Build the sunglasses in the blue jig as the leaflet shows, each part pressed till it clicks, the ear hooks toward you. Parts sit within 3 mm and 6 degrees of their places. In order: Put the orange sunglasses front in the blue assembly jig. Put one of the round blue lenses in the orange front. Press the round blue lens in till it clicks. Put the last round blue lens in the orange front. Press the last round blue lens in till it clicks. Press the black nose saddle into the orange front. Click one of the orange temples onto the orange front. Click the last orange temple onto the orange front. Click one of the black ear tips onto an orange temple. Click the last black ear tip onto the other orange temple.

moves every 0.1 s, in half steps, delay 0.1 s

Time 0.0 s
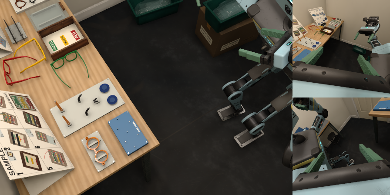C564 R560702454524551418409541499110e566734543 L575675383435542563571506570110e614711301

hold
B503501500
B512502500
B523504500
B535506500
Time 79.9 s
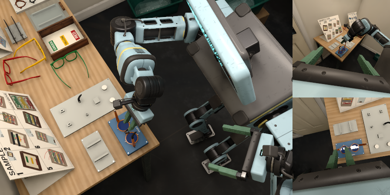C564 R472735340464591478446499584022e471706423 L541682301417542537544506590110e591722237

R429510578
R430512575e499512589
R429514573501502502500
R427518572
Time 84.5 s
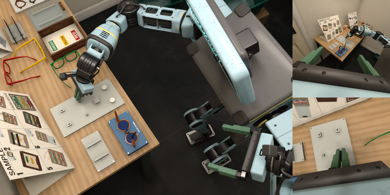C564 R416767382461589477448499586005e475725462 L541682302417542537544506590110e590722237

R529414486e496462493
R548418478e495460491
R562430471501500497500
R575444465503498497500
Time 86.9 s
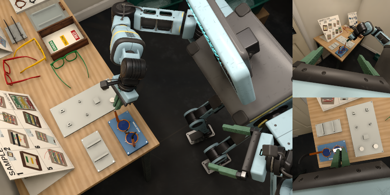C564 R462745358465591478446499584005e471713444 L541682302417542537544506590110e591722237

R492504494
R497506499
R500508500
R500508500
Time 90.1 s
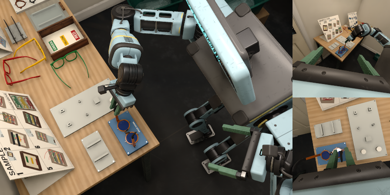C564 R460749357465591478445499584022e470715444 L541682302417542537544506590110e591722237

R510448505
R517436507500500500538
R535438510
R554448512500502500500e502464493
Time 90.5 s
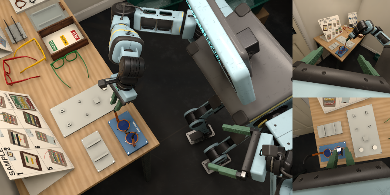C564 R463737358465591478445499584031e471709443 L541682302417542537544506590110e591722237

R563462513e505460496
R563474511502502499500e507454496
R546486506e507460496
R528492503499502498500
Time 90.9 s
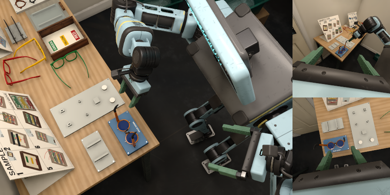C564 R477729361465591479446499584060e472700442 L541682302417542537544506590110e590722237

hold
R503500501
hold
hold
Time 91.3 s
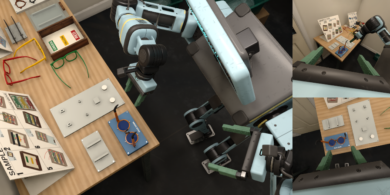C564 R479729361465591478447500585060e472699442 L541682302417542537544506590110e590722237

hold
hold
hold
hold
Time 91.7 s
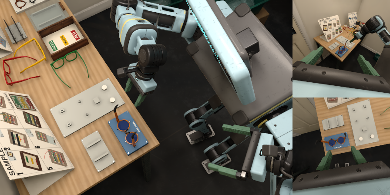C564 R479729361465591478447500585060e472699442 L541682302417542537544506590110e590722237

hold
hold
hold
hold
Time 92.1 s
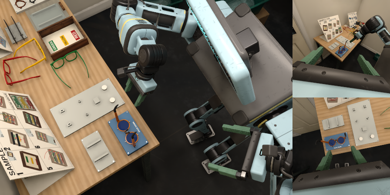C564 R479729361465591478447500585060e472699442 L541682302417542537544506590110e590722237

done
